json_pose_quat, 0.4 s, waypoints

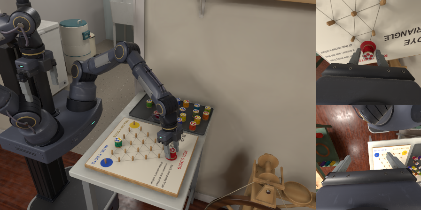R 220 -240 371, 0 0 -100, 0 100 0, 110. L 629 -31 47, 18 -7 -98, 37 93 0, 46. Base. Camera 813 -786 791, -27 79 -55, 94 35 4
{"right": {"position": [0.220, -0.240, 0.371], "rotation": [0.001, 0.000, -1.000, 0.000], "gripper": 0.110}, "left": {"position": [0.629, -0.031, 0.047], "rotation": [0.096, 0.189, 0.977, -0.017], "gripper": 0.046}, "base": [0.000, 0.000, 0.000]}

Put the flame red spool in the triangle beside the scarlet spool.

{"left": {"position": [0.633, -0.009, 0.090], "rotation": [0.102, 0.176, 0.979, -0.015]}}
